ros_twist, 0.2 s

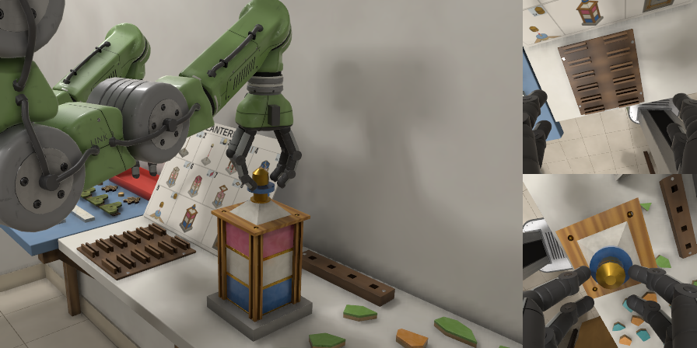R 491 43 274, -1 0 -100, 99 -13 0, 38, tips 19 -27 147, 18 27 147, -18 26 147, -18 -26 146. L 359 402 224, 0 0 -100, 0 -100 0, 126, tips 18 74 147, 18 -74 147, -18 -74 147, -18 74 147. Base. Camera 79 -736 561, 44 84 -30, 89 -46 1

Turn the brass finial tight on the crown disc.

right_twist: {linear: {x: 0.038, y: 0.003, z: 0.000}, angular: {x: -0.02, y: 0.01, z: 1.95}}
right_gripper: {position: 0.038}
right_thumb: {thumb_x: 0.000, thumb_y: 0.000, thumb_z: 0.000}
right_index: {index_x: 0.000, index_y: 0.000, index_z: 0.000}
right_middle: {middle_x: 0.000, middle_y: 0.000, middle_z: 0.000}
right_ring: {ring_x: 0.000, ring_y: 0.000, ring_z: 0.000}
left_twist: {linear: {x: 0.000, y: 0.000, z: 0.000}, angular: {x: 0.00, y: 0.00, z: 0.00}}
left_gripper: {position: 0.126}
left_thumb: {thumb_x: 0.000, thumb_y: 0.000, thumb_z: 0.000}
left_index: {index_x: 0.000, index_y: 0.000, index_z: 0.000}
left_middle: {middle_x: 0.000, middle_y: 0.000, middle_z: 0.000}
left_ring: {ring_x: 0.000, ring_y: 0.000, ring_z: 0.000}
cmd_vel: {linear: {x: 0.000, y: 0.000}, angular: {z: 0.00}}
